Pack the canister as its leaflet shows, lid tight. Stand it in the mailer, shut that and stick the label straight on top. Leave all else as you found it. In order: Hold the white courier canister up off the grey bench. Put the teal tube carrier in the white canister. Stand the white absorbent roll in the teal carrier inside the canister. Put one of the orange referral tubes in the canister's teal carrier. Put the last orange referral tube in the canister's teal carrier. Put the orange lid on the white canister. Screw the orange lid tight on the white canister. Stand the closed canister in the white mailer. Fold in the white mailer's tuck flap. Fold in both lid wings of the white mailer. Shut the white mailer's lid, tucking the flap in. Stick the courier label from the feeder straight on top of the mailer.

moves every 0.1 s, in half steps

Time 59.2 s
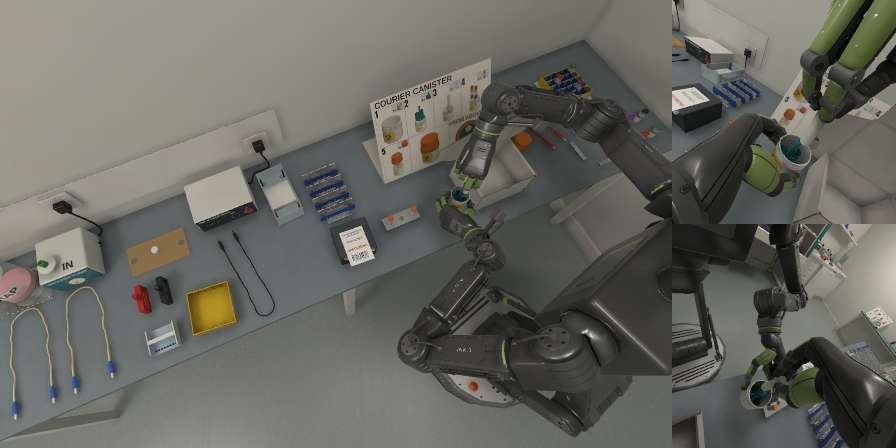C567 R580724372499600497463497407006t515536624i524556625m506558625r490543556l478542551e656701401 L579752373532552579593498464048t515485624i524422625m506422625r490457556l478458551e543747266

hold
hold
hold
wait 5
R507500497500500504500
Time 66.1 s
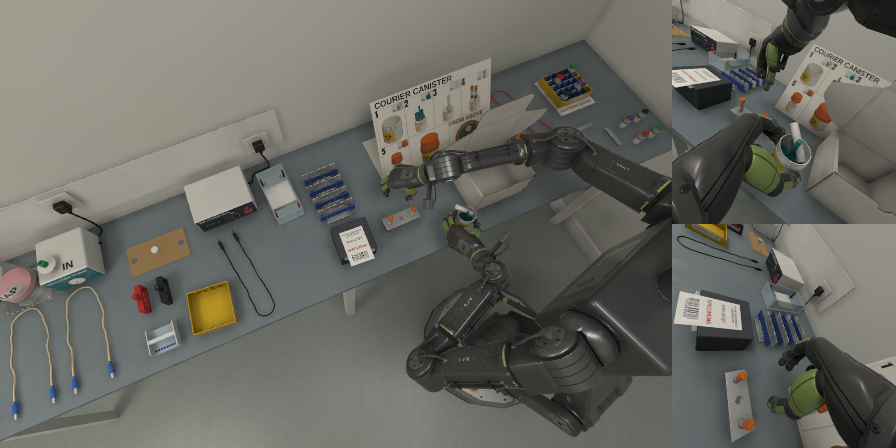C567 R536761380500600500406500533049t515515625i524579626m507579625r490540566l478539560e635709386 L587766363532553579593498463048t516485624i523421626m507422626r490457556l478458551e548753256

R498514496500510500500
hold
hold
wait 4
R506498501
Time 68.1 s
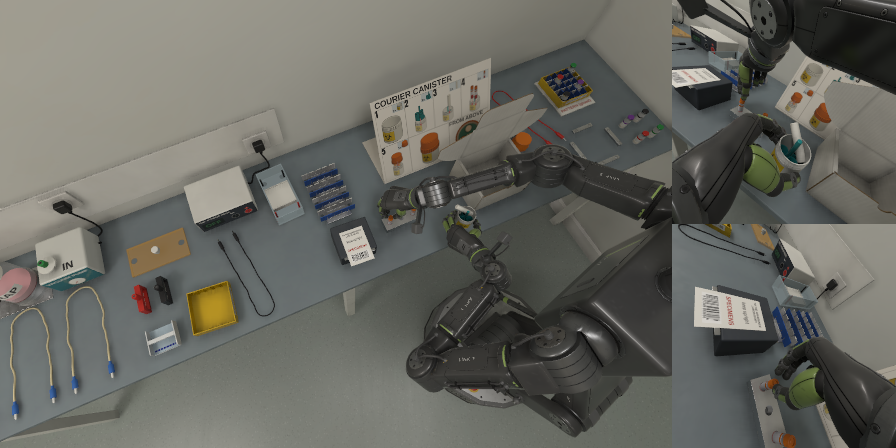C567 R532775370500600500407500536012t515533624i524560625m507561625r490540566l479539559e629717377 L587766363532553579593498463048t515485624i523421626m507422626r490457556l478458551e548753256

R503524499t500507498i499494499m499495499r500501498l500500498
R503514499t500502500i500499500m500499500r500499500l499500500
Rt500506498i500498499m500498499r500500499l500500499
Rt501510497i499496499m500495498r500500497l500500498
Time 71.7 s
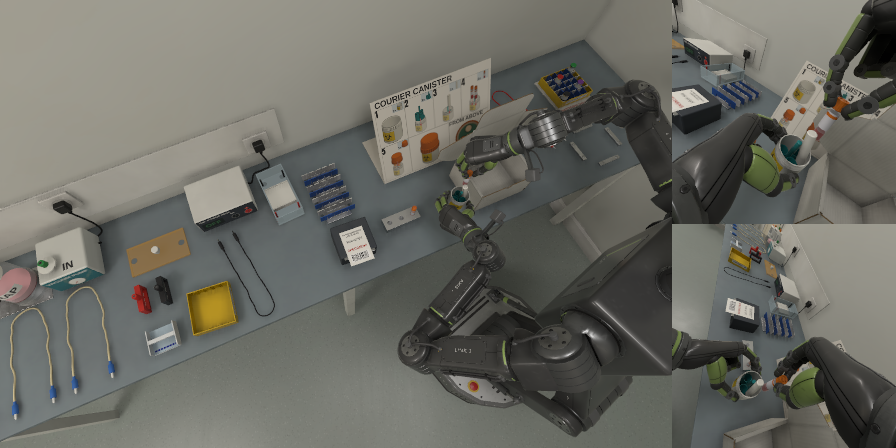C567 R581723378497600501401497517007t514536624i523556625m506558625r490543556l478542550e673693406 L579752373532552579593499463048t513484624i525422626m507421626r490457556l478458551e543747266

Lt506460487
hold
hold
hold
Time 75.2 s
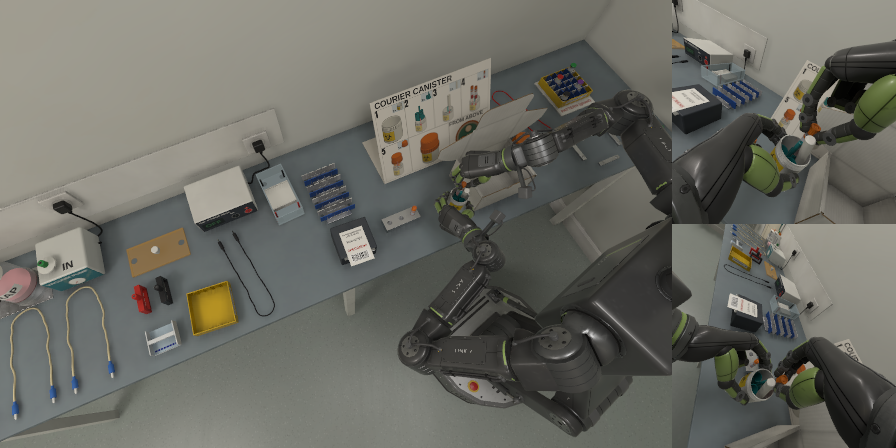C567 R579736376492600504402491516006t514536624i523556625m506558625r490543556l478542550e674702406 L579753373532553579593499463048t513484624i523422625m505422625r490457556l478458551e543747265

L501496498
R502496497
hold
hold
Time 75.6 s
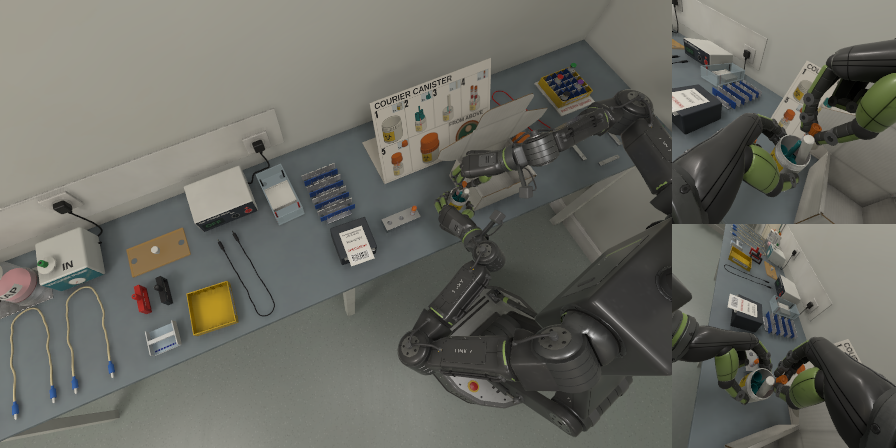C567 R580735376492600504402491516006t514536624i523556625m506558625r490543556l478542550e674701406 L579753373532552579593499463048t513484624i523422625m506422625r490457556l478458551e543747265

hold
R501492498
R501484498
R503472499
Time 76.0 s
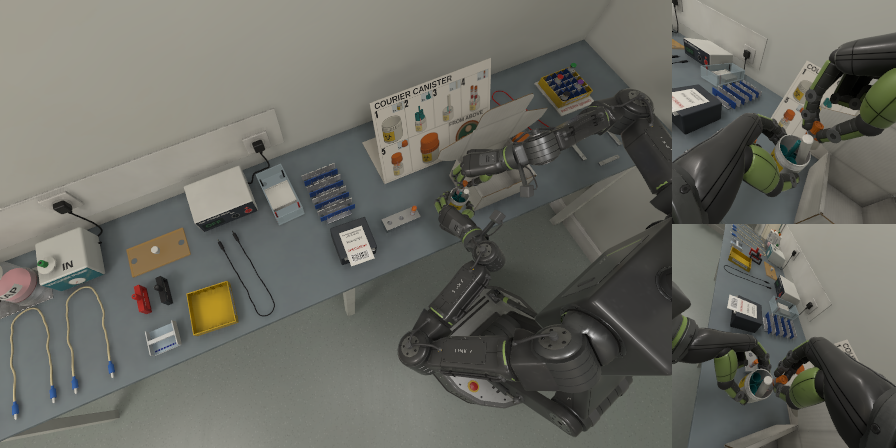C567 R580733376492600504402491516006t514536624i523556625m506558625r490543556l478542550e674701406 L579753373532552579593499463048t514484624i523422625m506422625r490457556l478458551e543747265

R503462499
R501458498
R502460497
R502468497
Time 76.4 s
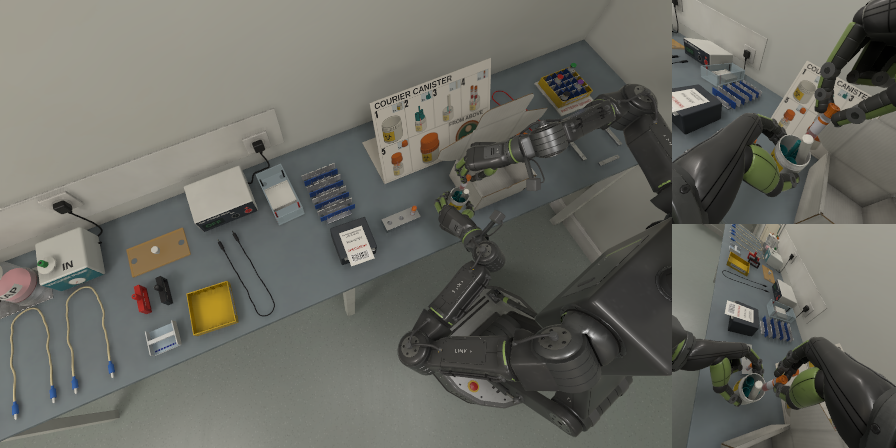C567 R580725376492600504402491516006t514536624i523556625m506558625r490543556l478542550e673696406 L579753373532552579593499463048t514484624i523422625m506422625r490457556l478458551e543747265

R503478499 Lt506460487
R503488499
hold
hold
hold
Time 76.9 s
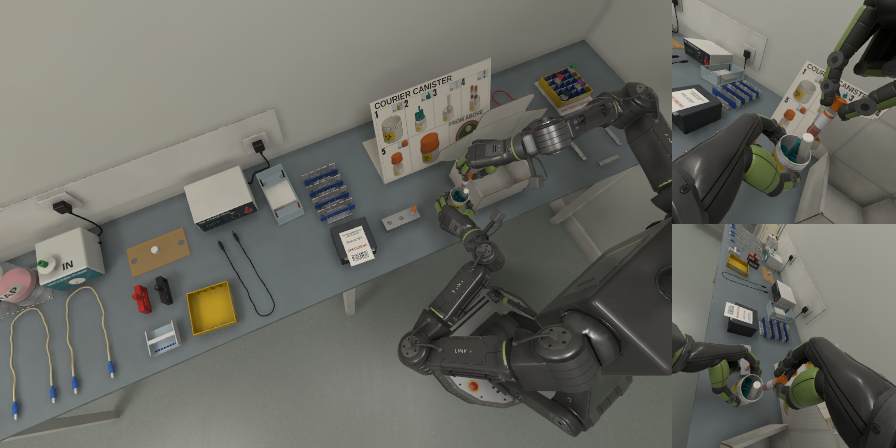C567 R580723376492600504402491516006t514536624i523556625m506558625r490543556l478542550e673695406 L579753373532552579593499463048t516485624i523422625m506422625r490457556l478458551e543747265

hold
R499500497498500499500
R498502499
R498510499498500499500
R499520497497500498500t501509497i499495498
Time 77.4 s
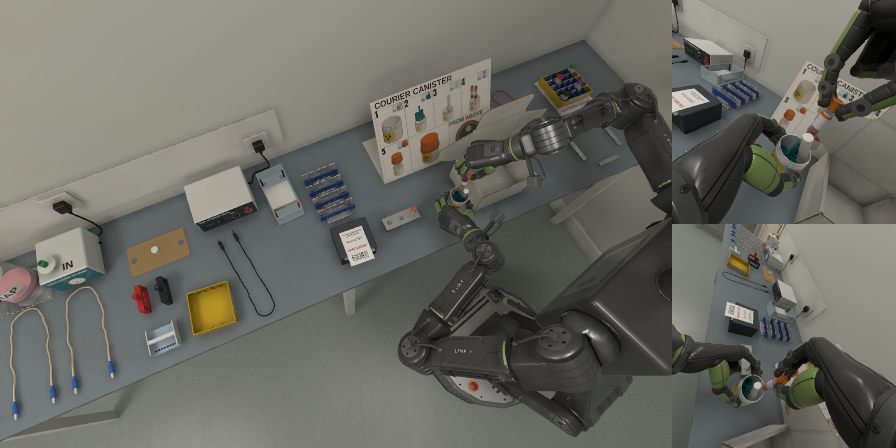C567 R580725376493600503402492516006t514536624i523556625m506558625r490543556l478542550e672696406 L579753373532552579593499463048t516485624i523422625m506422625r490457556l478458551e543747265

R501532498
R501540498
R501536498 Lt503460487
R501524498
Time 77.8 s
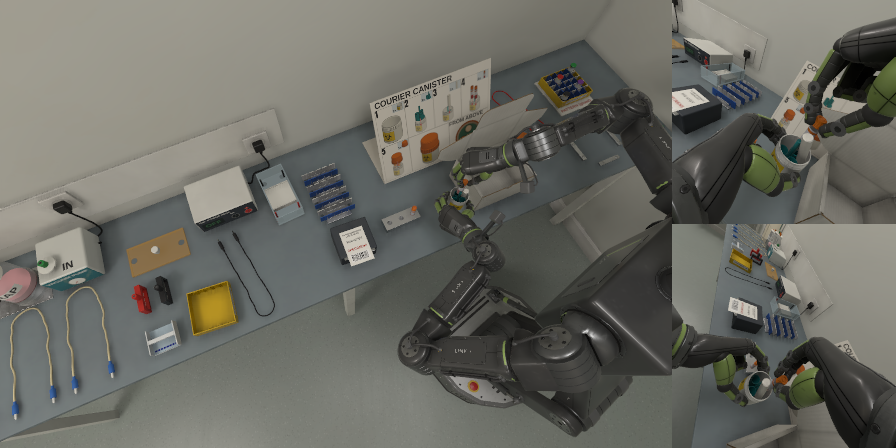C567 R579733376493600502402493516006t514535624i523556625m506558625r490543556l478542550e673700406 L579753373532552579593499463048t516485624i523422625m506422625r490457556l478458551e543747265

R503510499
hold
hold
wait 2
R501500498
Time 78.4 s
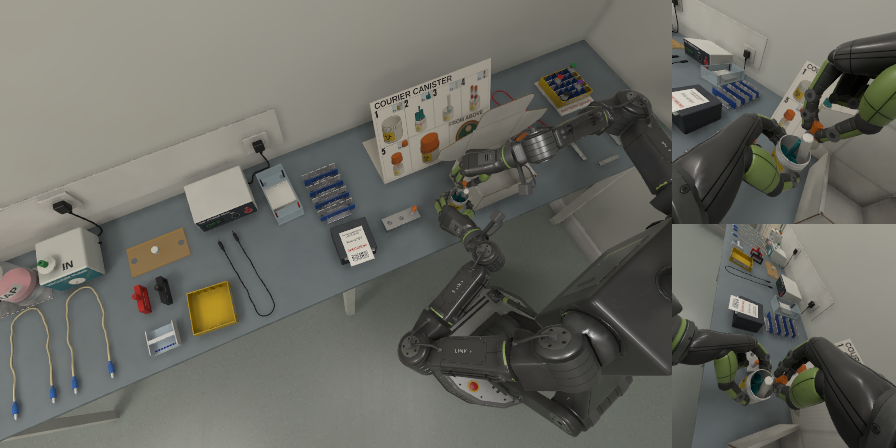C567 R579734376493600502402493516006t514535624i523556625m506558625r490543556l478542550e673701406 L579753373532552579593499463048t515485624i523422625m506422625r490457556l478458551e543747265

R501504498
R502504497
R502502497
R501504498
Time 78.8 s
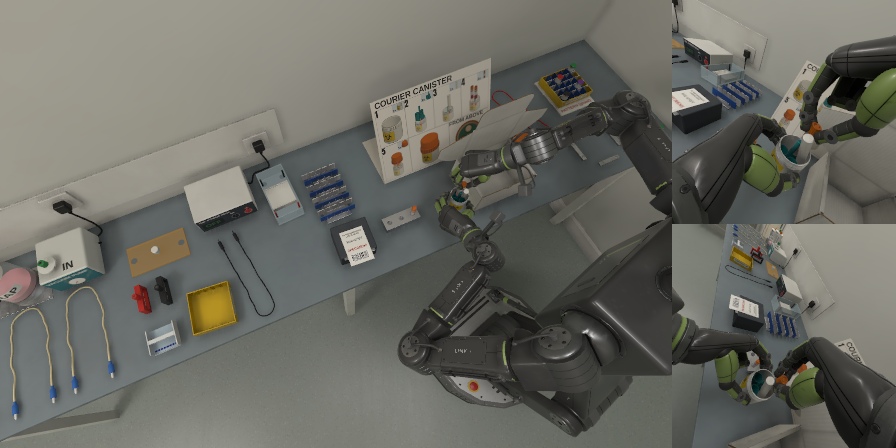C567 R579735376493600502402493516006t514535624i523556625m506558625r490543556l478542550e673702406 L579753373532552579593499463048t515485624i523422625m506422625r490457556l478458551e543747265

R501506498
R501508498e500498500
R501498498 L501498498
hold
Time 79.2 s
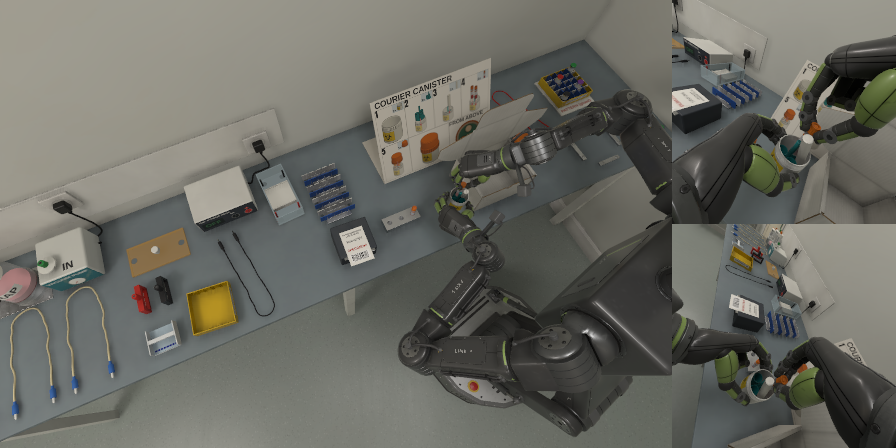C567 R579735376493600502402493516006t514535624i523556625m506558625r490543556l478542550e673701406 L579753373532552579593499463048t514485624i523422625m505422625r490457556l478458551e543747265

hold
hold
R503498499
hold
hold
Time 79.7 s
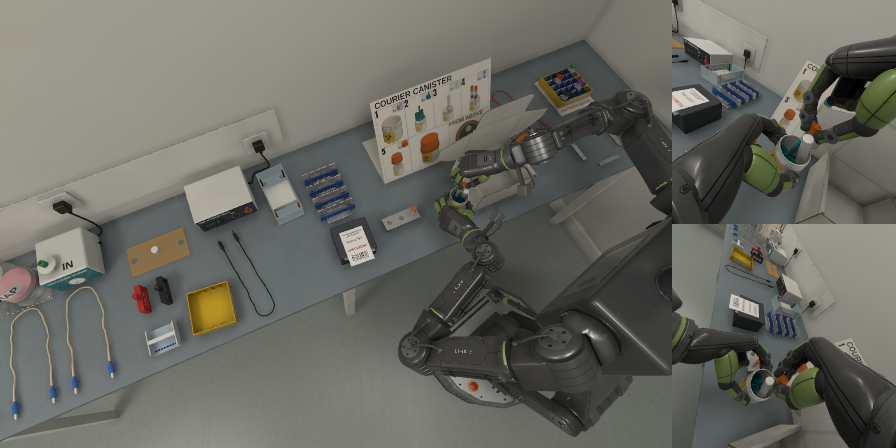C567 R579735376493600502402493516006t514535624i523556625m506558625r490543556l478542550e673701406 L579753373532552579593499463048t514485624i523422625m506422625r490457556l478458551e543747265

R502492497
R502486497
R501474498
R503464499
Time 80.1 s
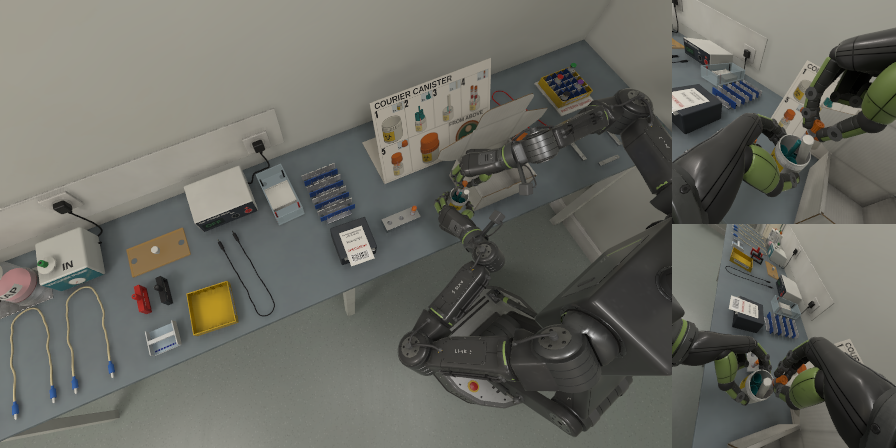C567 R579733375493600502402493516006t515535624i523556625m506558625r490543556l478542550e673700406 L579753373532552579593499463048t514485624i523422625m506422625r490457556l478458551e543747265

R503458499
R503460499
R503468499
R501478498
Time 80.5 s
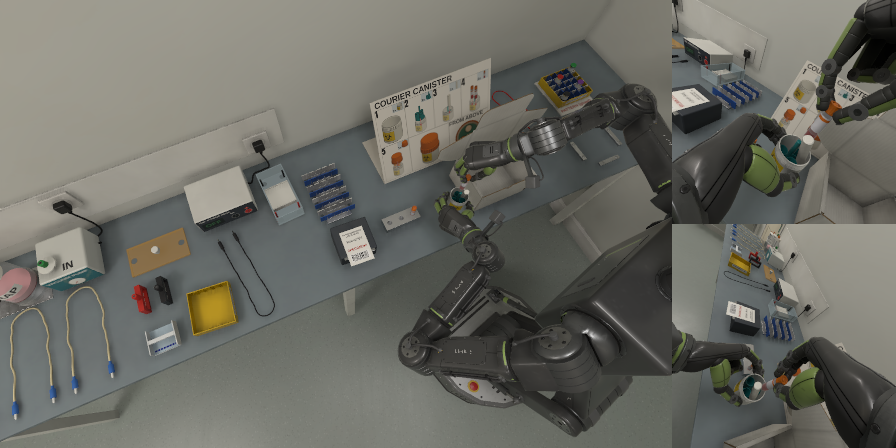C567 R580725376493600502402493516006t515535624i523556625m506558625r490543556l478542550e673696406 L579753373532552579593499463048t514485624i523422625m506422625r490457556l478458551e543747265

R501488498
hold
hold
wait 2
R502500497501500498500
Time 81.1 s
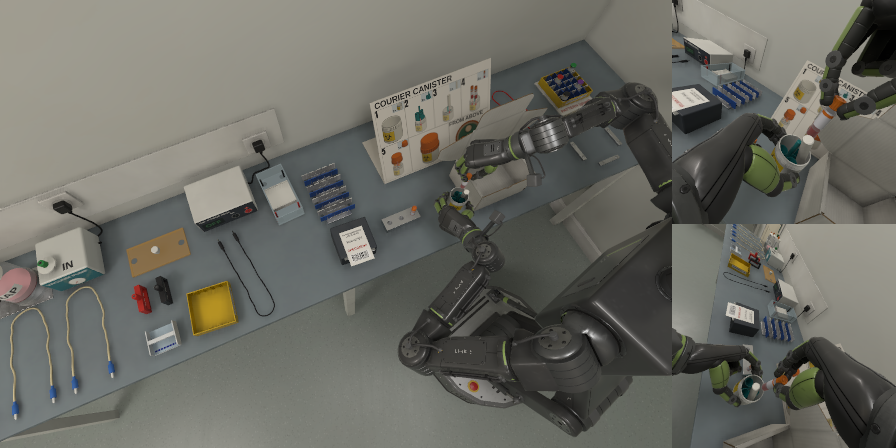C567 R580724376493600502402493516006t515535624i523556625m506558625r490543556l478542550e672695406 L579753373532552579593499463048t514485624i523422625m506422625r490457556l478458551e543747265

R502502497502500497500
R502510497
R500520496503500499500
R502534497
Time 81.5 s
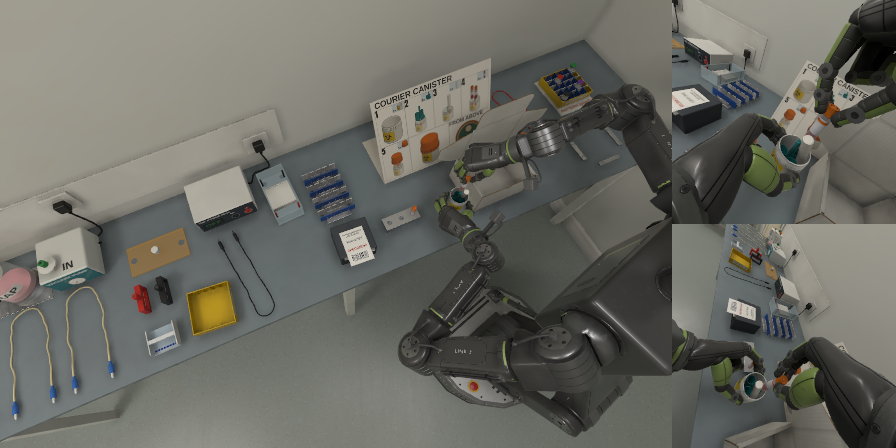C567 R580727375495600503401495516006t515535624i523556625m506558625r490543556l478542550e672696406 L579753373532552579593499463048t514485624i523422625m506422625r490457556l478458551e543747265

R501540498
R501534498
R501522498
hold
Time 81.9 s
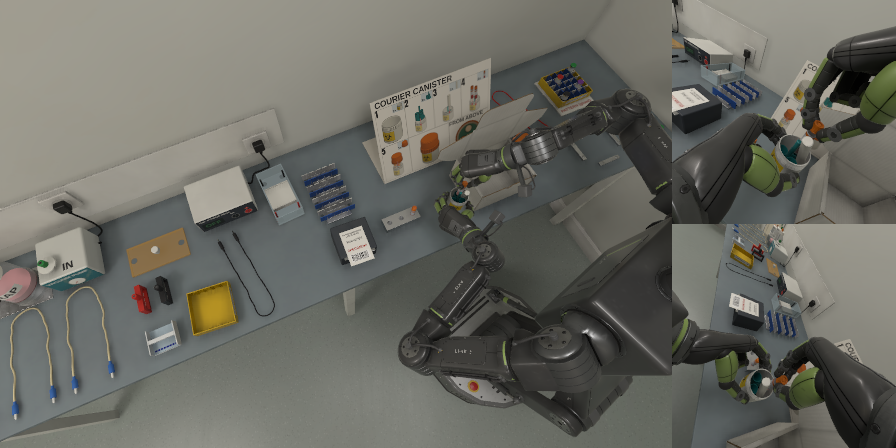C567 R579734375495600503401495516006t515535624i523556625m506558625r490543556l478542550e672700406 L579753373532552579593499463048t514485624i523422625m506422625r490457556l478458551e543747265

hold
hold
R501500498
R503502499
R503504499
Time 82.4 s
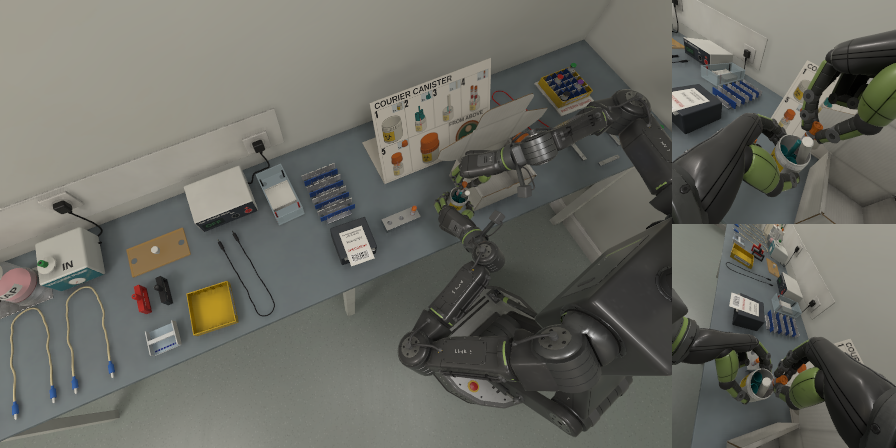C567 R579735375495600503401495516006t515535624i523556625m506558625r490543556l478542550e672701406 L579753373532552579593499463048t514485624i523422625m506422625r490457556l478458551e543747265

R501504498
R501504498
hold
R503506499
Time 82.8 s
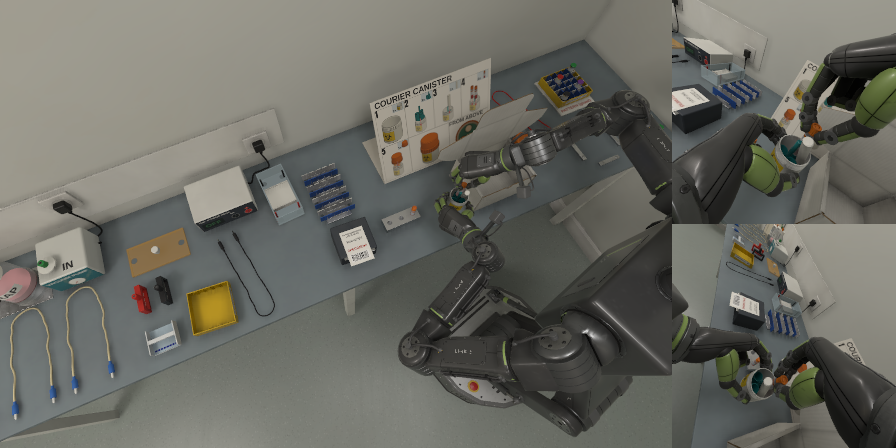C567 R579736375495600503401494516006t515535624i523556625m506558625r490543556l478542550e672701406 L579753373532552579593499463048t514485624i523422625m506422625r490457556l478458551e543747265

R501510498t500510497
R501496498 L501498498
hold
L501496498
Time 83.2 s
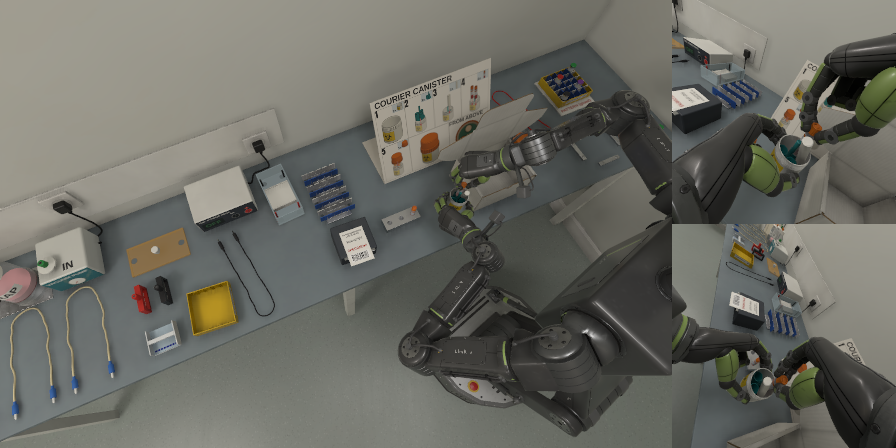C567 R579736375495600503401495516006t514535624i523555625m506558625r490543556l478542550e672701406 L579753373532552579593499463048t514485624i523422625m506422625r490457556l478458551e543747265

hold
hold
hold
R504492498
R504484498
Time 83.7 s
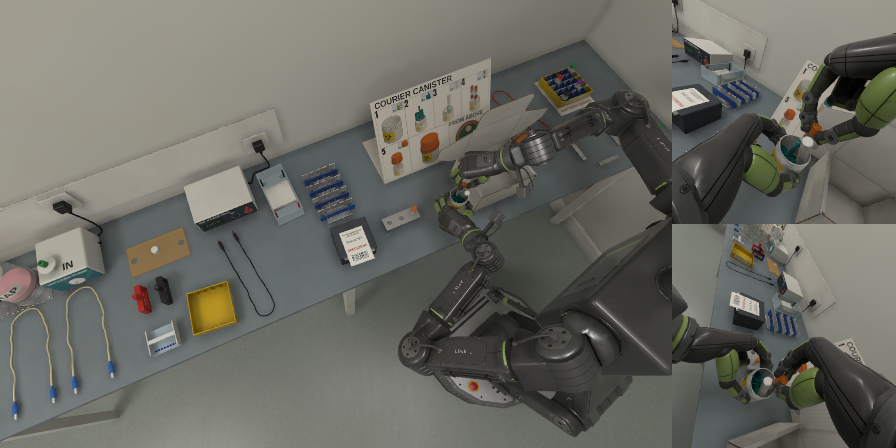C567 R579735375495600503401495516006t514535624i523556625m506558625r490543556l478542550e672701406 L579753373532552579593499463048t514485624i523422625m506422625r490457556l478458551e543747265

R502474497
R502464497
R501458498
R501460498
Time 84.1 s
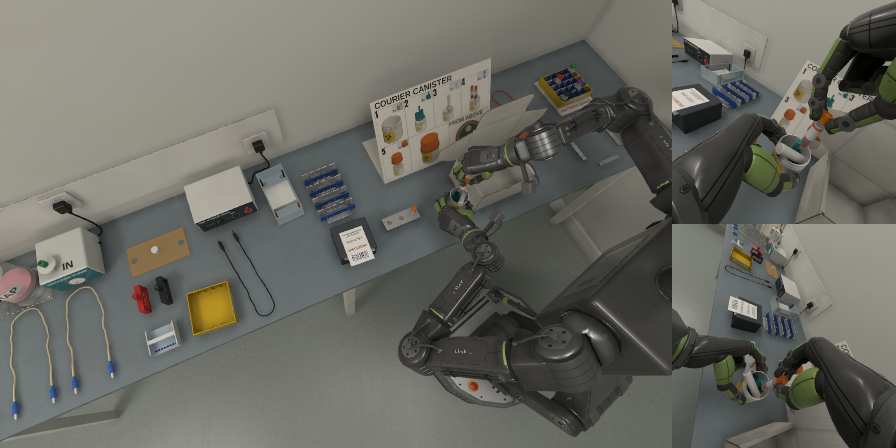C567 R580729375495600503401495516006t514535624i523555625m506558625r490543556l478542550e672698406 L579753373532552579593499463048t514485624i523422625m506422625r490457556l478458551e543747265

R501470498
R501480498
R503490499
hold
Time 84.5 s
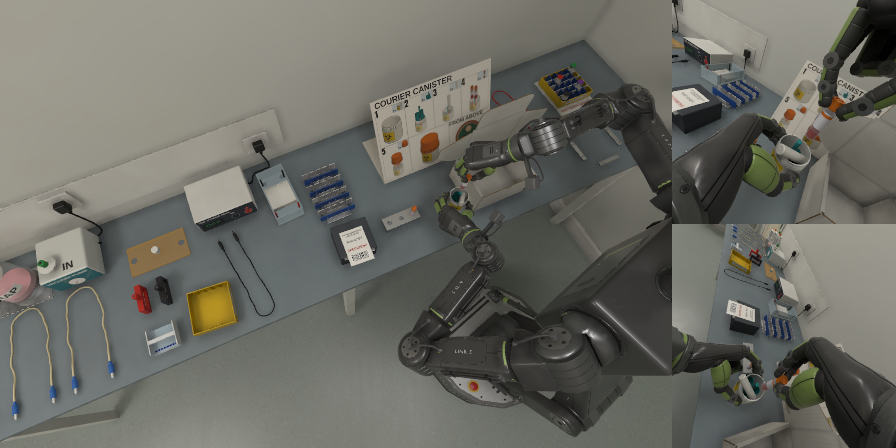C567 R580724375495600504401495516006t514535624i523555625m506558625r490543556l478542550e671696406 L579753373532552579593499463048t514485624i523422625m506422625r490457556l478458551e543747265

hold
R502498497
hold
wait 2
R488502500 L502502497
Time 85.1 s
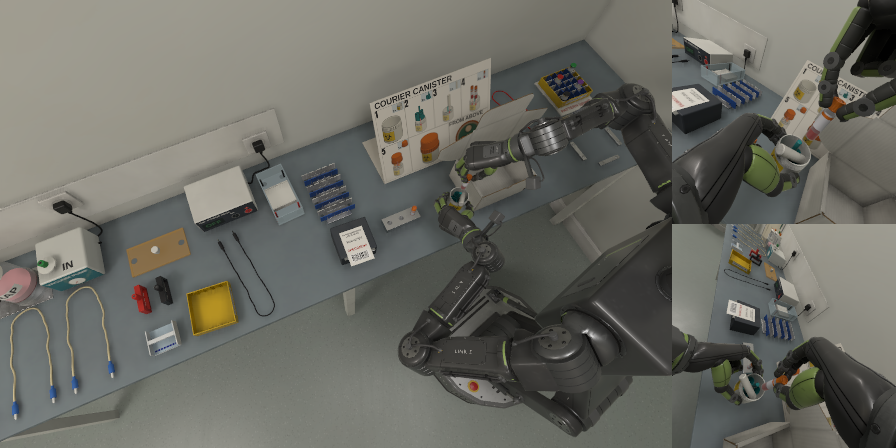C567 R580724375495600503401495516006t514535624i523555625m506558625r490543556l478542550e671696406 L579753373532552579593499463048t514485624i523422625m506422625r490457556l478458551e543747265

R473508502496498502500 L502508497
R454520502495496504500 L500516496
R438532502494494506500 L500524493499498497500
R428544499496494507500 L500530493
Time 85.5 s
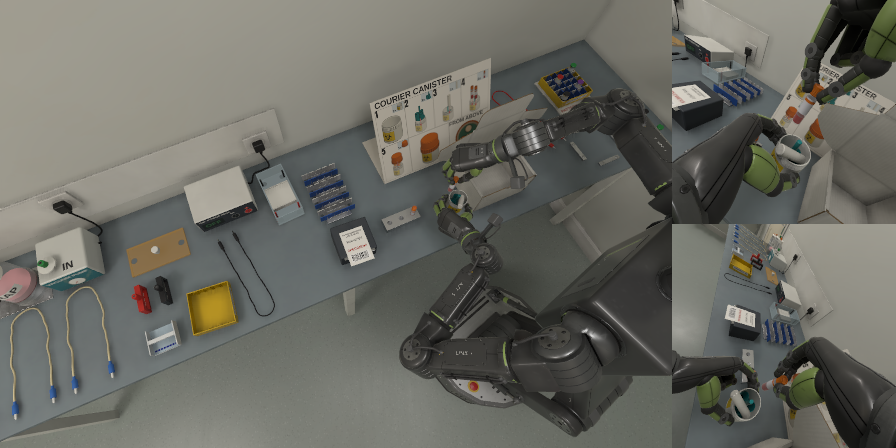C567 R570729376493600500401493513006t514535624i523556625m506558625r490543556l478542550e665699404 L579757372532552579593498464048t514485624i523422625m506422625r490457556l478458551e544749263

R426552495497494505500 L500530493
R427560489501494503500e443526475 L501530491
R432566485504496500500 L502526492501498498500
R436568482507496497500 L501518494
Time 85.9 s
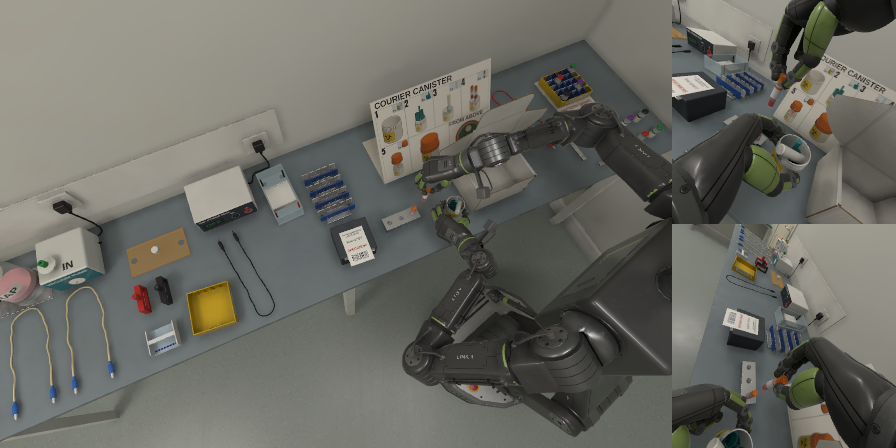C567 R553742374492600499401492510006t514535624i523556625m506558625r490543556l478542550e653705399 L578764371532552580593498464048t514485624i523422625m506422625r490457556l478458551e546751259

R440572480506496494500 L502510497498500499500e497498498
R440574480506498494500 L501504498e493494503
R442576484505500496500
R448570489504500498500
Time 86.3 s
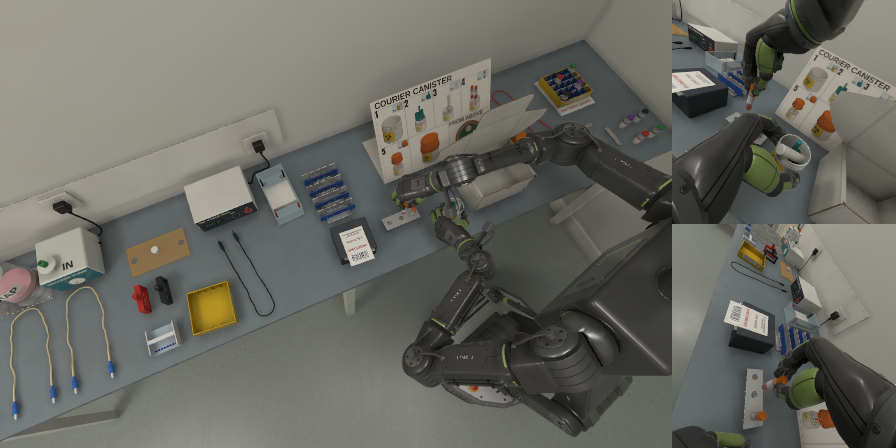C567 R540759370497600502400497508006t514535624i523556625m506558625r490543556l478542550e639712389 L578766370532552579593497464048t514485624i523422625m506422625r490457556l478458551e546750259

R456562492501500498500
R468544495
R480528497
R493512500
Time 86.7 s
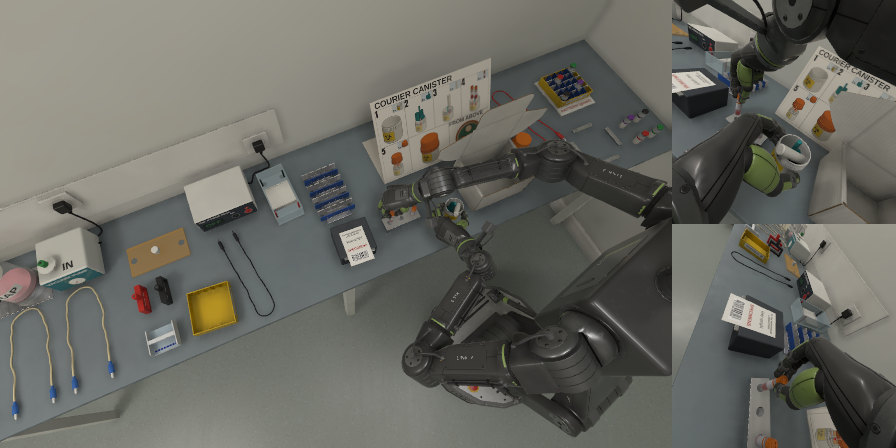C567 R532770369498600502400498508006t514535624i523555625m506558625r490543556l478542550e632716381 L578766370532552579593497464048t514485624i523422625m506422625r490457556l478458551e546750259

R500502500
hold
hold
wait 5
R504496500 L504498500
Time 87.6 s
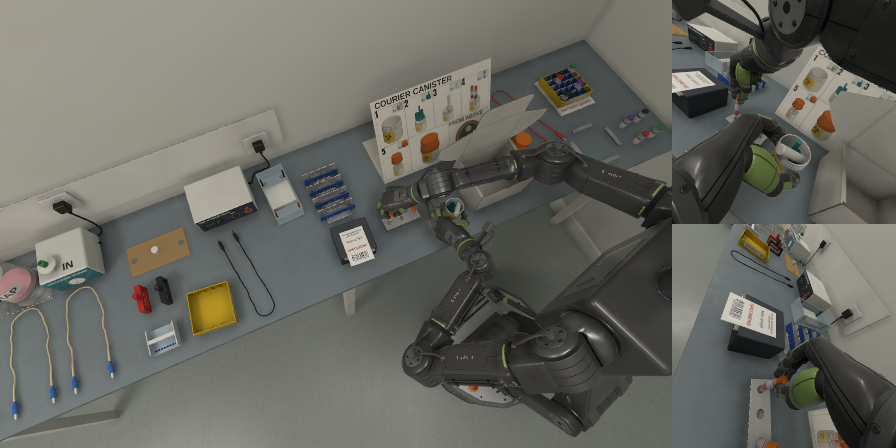C567 R531771369498600502400498508006t514535624i523555625m506558625r490543556l478542550e632717380 L578766370532552579593497464048t514485624i523422625m506422625r490457556l478458551e546750259

hold
hold
hold
R504500500
R504504500
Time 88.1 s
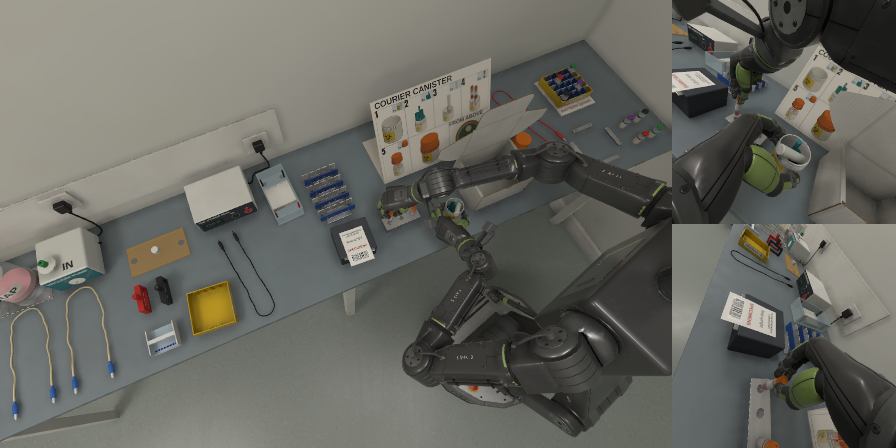C567 R532771369498600502400498508006t514535624i523555625m506558625r490543556l478542550e632717380 L578766370532552579593497464048t514485624i523422625m506422625r490457556l478458551e546751259

R504506500
R504508500
R503510499
R503508499
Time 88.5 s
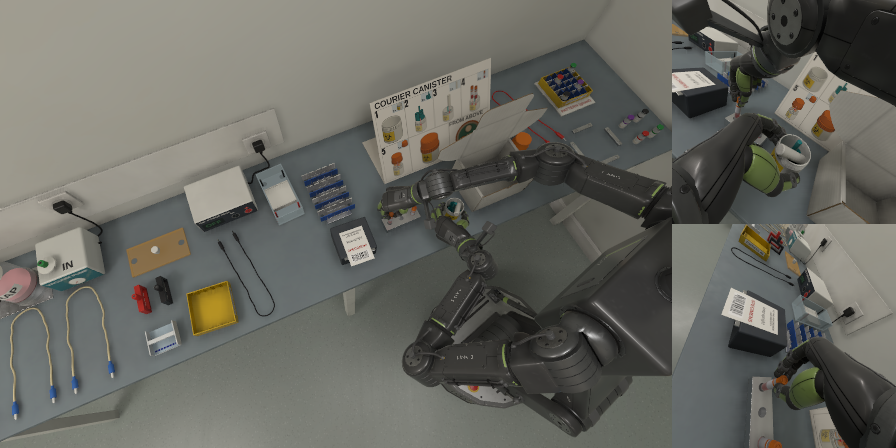C567 R532773369498600502400498508006t514535624i523555625m506558625r490543556l478542550e632718380 L578766370532552579593497464048t514485624i523422625m506422625r490457556l478458551e546751259

R503506499
R503504499
R503502499
R503502499
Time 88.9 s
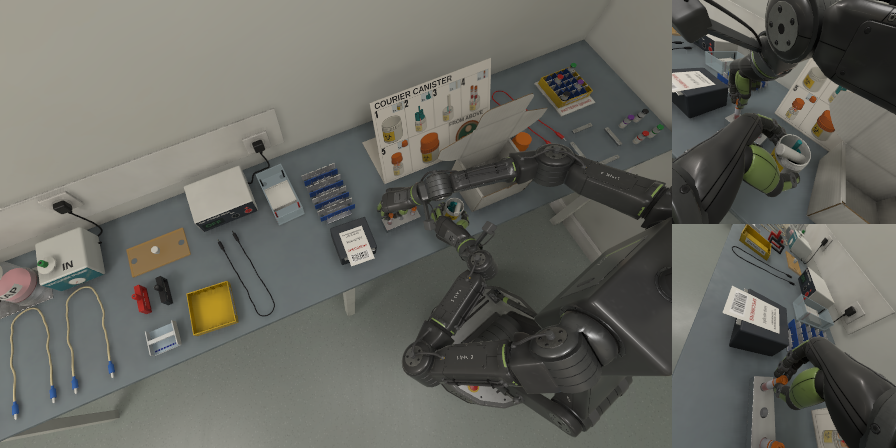C567 R532775369498600502400498508006t514535624i523555625m506558625r490543556l478542550e632719380 L578766370532552579593497464048t514485624i523422625m506422625r490457556l478458551e546751259

R503504499
R503504499
R504504500
R504506500
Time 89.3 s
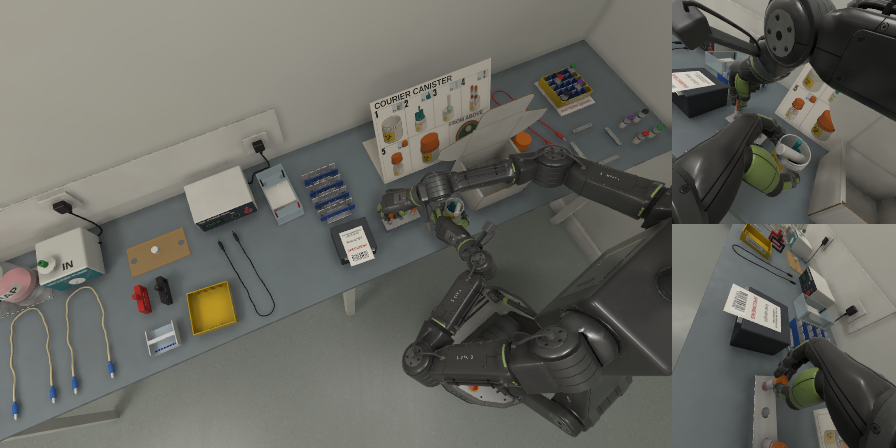C567 R532776369498600502400498508006t514535624i523555625m506558625r490543556l478542550e632719379 L578766370532552579593497464048t514485624i523422625m506422625r490457556l478458551e546751259

R503508499
R503510499e498500496 Lt505460487m500520494
R503510499
R503508499
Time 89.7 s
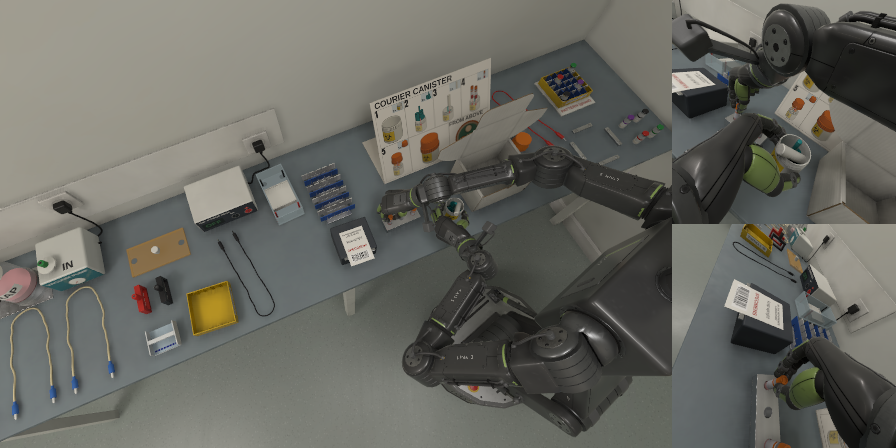C567 R532779369498600502400498508006t514535624i523555625m506558625r490543556l478542550e632720379 L578766370532552579593497464048t515485624i524422625m506422625r490457556l478458551e546750259

R504506498
R503500499
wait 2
Rt500505499i500498500m500497499
Rt500499500i500499500m500499500
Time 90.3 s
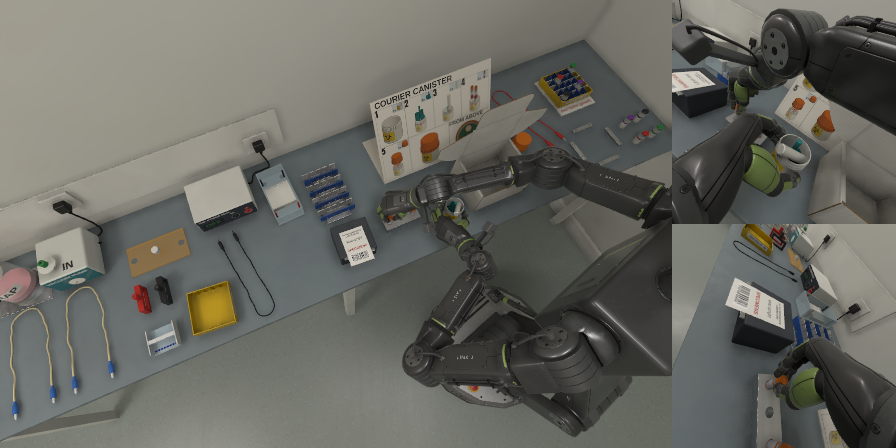C567 R532780369498600502400498508007t514535624i523556625m506558625r490543556l478542550e632720378 L578766370532552579593497464048t515485624i524422625m506422625r490457556l478458551e546751259

Rt500498500i500502500m500502500
Rt500496500i500505500m500504500
Rt500493500i500511500m500509500r500499502l500499501
Rt501493500i500510500r500496504l501498505
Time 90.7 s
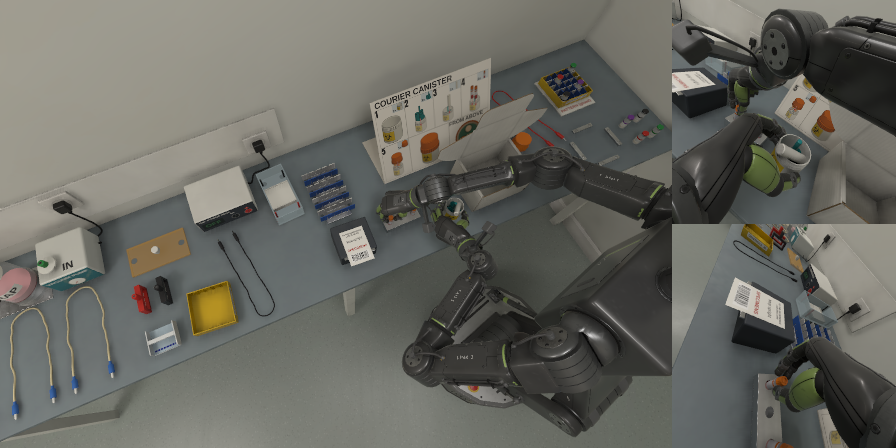C567 R532780369498600502400498508017t514530624i523561625m506563625r490543556l478542551e632720378 L578766370532552579593497464048t515485624i524422625m506422625r490457556l478458551e546751259

Rt501496500i500506500r500499505l500499504
Rm501501500r500499503l500500504
Rr500501504l501499504
hold
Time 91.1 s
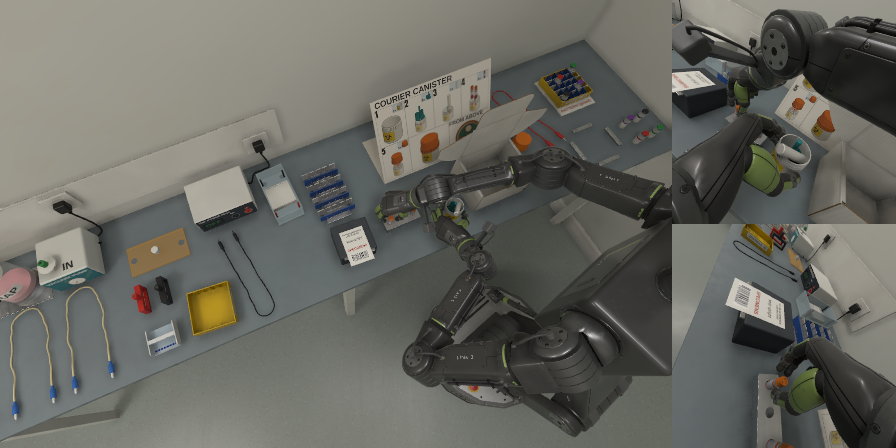C567 R532780369498600502400498508026t515526624i523567625m506567625r490541562l478540556e632720378 L578766370532552579593497464048t515485624i524422625m506422625r490457556l478458551e546751259

Rr500500503l501499503
Rr500500502
hold
R503492499t500493500i500507500m500507500r500499501
R503484499r500499501
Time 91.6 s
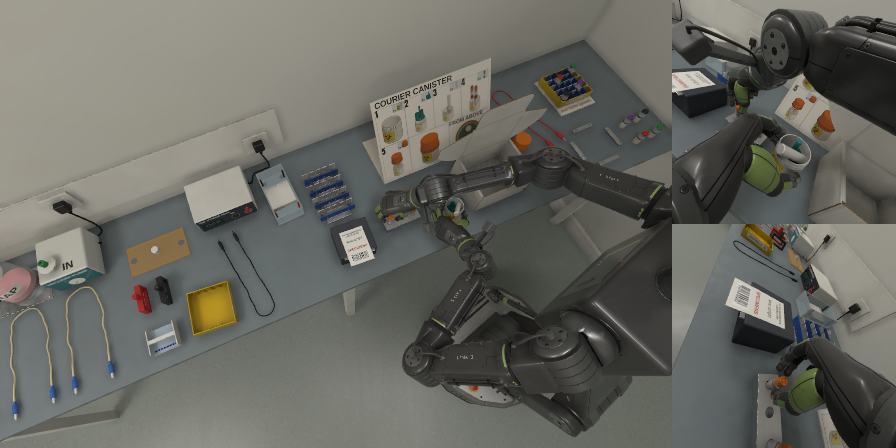C567 R532779369498600502400498508029t515525624i523569625m507569625r490541565l479539559e632720379 L578766370532552579593497464048t515485624i524422625m506422625r490457556l478458551e546751259

R503472499
R504464500
R503462499
R503468499
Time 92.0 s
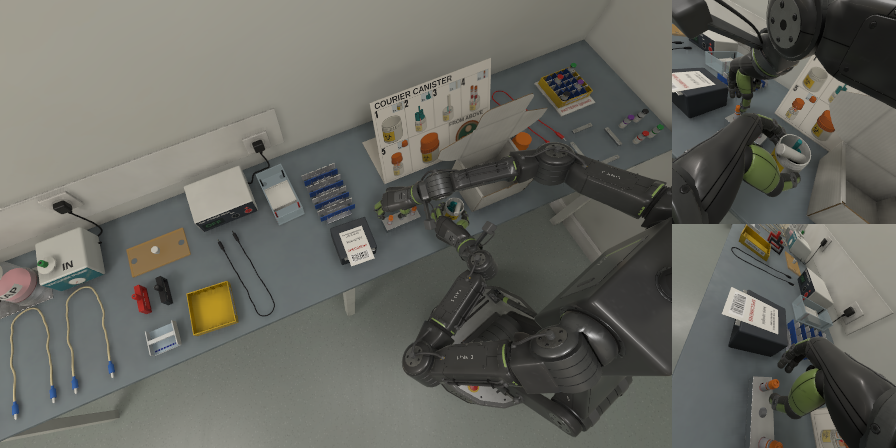C567 R532773369498600503400498508040t515519624i523574625m507574625r490540566l479539559e632717380 L578766370532552579593497464048t515485624i524422625m506422625r490457556l478458551e546751259

R503478499
hold
hold
hold
Rt500499501i500502501
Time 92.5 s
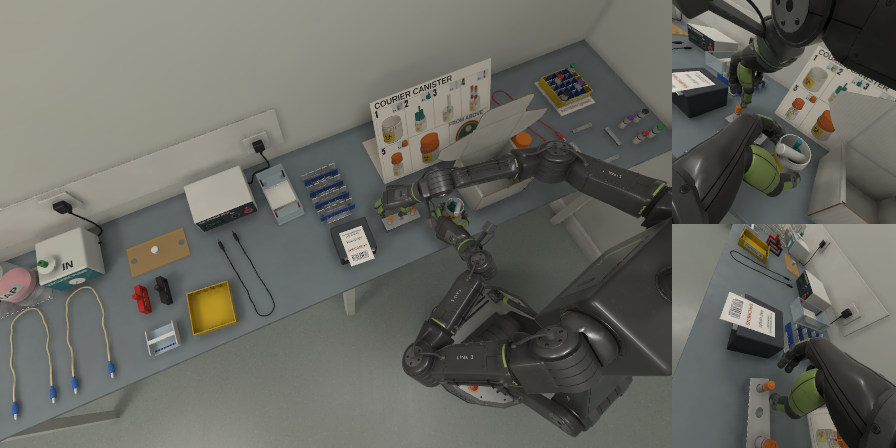C567 R532770369498600502400498508040t515519624i523574625m507574625r490540566l479539559e632716381 L578766370532552579593497464048t515485624i524422625m506422625r490457556l478458551e546751259

Rt500493502i499510502m499491497
Rt500482501i496521501m498478480
Rt500474499i493525498m499472461
Rt501477497i494520496m501481457
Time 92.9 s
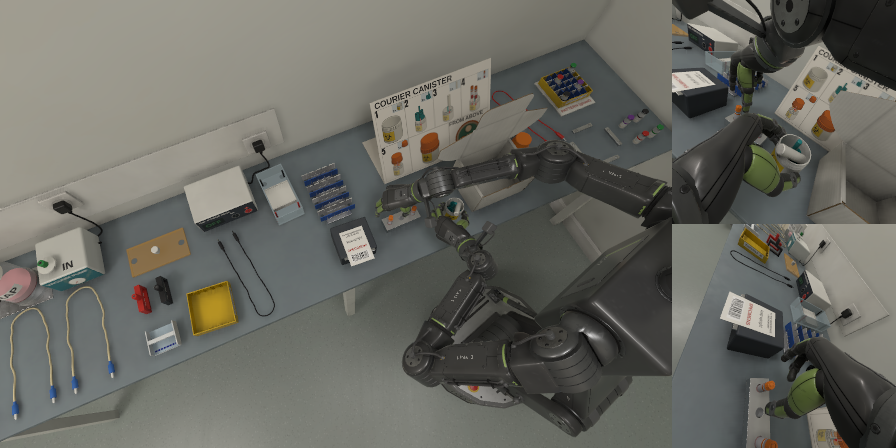C567 R532770369498600502400498508056t515502626i520595626m505550603r490540566l479539559e632716381 L578766370532552579593497464048t515485624i524422625m506422625r490457556l478458551e546751259

Ri496511497
Rm501499490
Ri499501500m500500497 Lt503460487
Rm500500498
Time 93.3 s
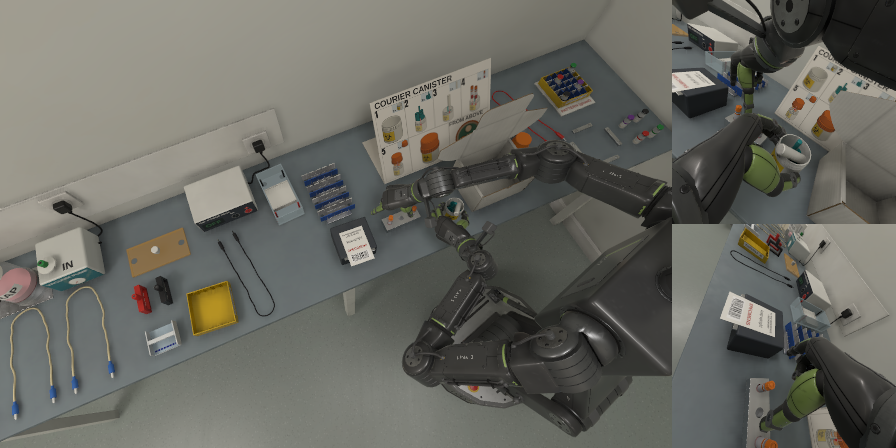C567 R532770369498600502400498508071t516488623i516606623m506544576r490540566l479539559e632716381 L578766370532552579593497464048t515485624i524422625m506422625r490457556l478458551e546751259

hold
hold
R506488501498502499500t500517502i500489502
R510476503496504495500e501484505
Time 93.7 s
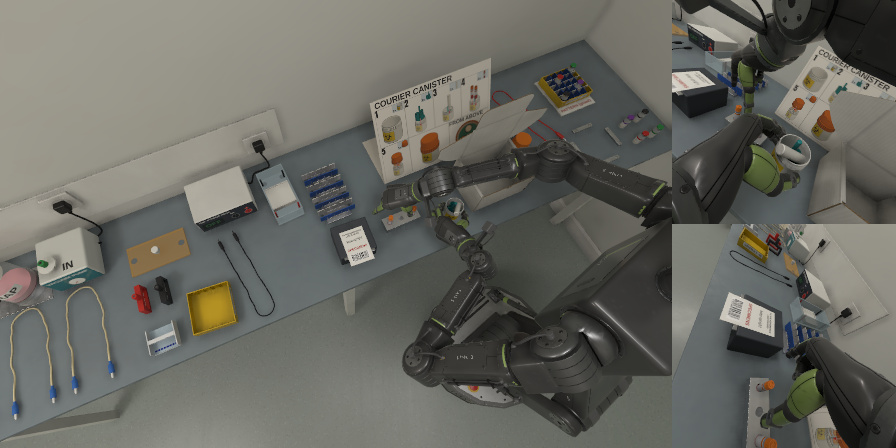C567 R532769370499600502400499509059t516497625i515599625m506543574r490540566l479539559e632716381 L578766370532552579593497464048t515485624i524422625m506422625r490457556l478458551e546751259

R516462508492508493500t500514501i500487501e501462514
R524452510491512492500t500510500i500489500e504452521
R532442510491514492500t499510500i499490500
R540440508491514492500t499512500i499490500
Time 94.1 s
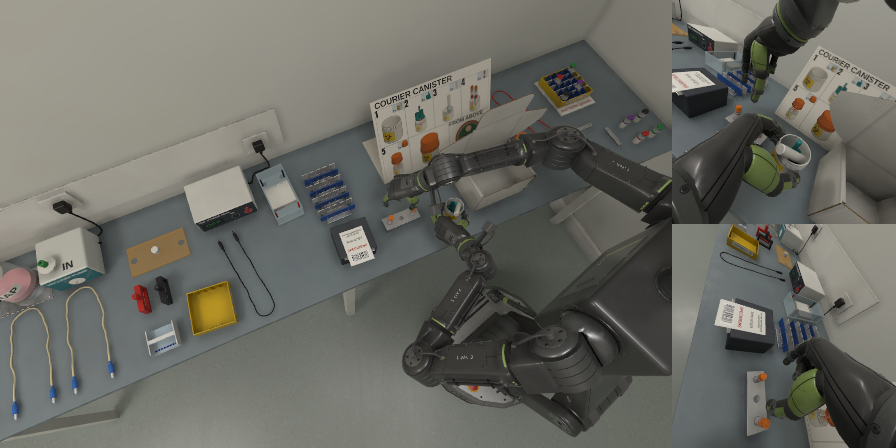C567 R538758371504600495402505517037t515512625i515585626m506543574r490540566l479539559e634707385 L578766370532552579593497464048t515485624i524422625m506422625r490457556l478458551e546751259

R545442504492514493500t500510500i500490500
R550448502494512494500t500508500i500490500
R555454498496510495500t500509499i500487499
R560458494496512495500t500501499i500496499
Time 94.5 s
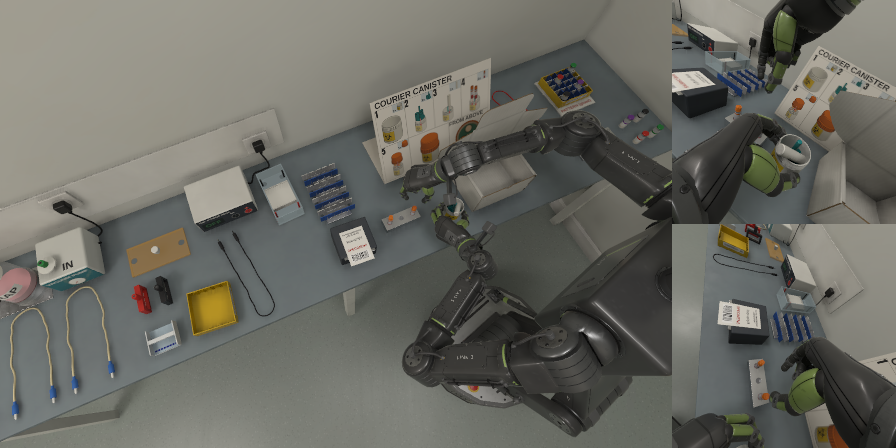C567 R549747371508599490404510526019t515523624i515571625m506543574r490540566l479539559e641702392 L578766370532552579593497464048t515485624i524422625m506422625r490457556l478458551e546751259

R565464490498512496500t501506499i501492499m500500499r500500499l500500499
R567470489501510498500t500503500i500496500m500500501r500500501l500500501
R568478485503510499500m500500501r500500501l500500501
R568484480503510499500t500499500i500501500
